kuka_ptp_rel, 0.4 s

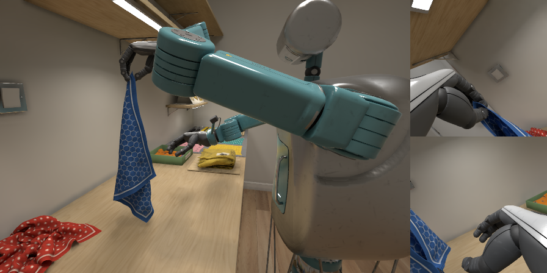R joints 72 38 -84 136 -2 -90 153, 503 -60 1001, 58 66 -47, 76 -65 4, 41, tips 15 19 124, 21 75 125, 4 75 125. L joints 117 11 -73 93 35 -115 80, 581 70 1252, 48 18 -86, -79 -34 -51, 0, tips 15 -42 123, 21 -55 125, 4 -52 124. Torso joints 269. Base. Camera 251 617 1220, 19 -96 -22, -98 -20 1

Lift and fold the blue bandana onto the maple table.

R: PTP_REL {A1 -2.21, A2 -6.36, A3 2.11, A4 -1.93, A5 -1.66, A6 -6.60, A7 -1.60}
R: GRIP(41.3)
L: PTP_REL {A1 10.04, A2 -1.31, A3 -12.64, A4 -4.89, A5 12.67, A6 0.12, A7 11.03}
L: GRIP(0.6)
SET_torso({t1 -1.2})
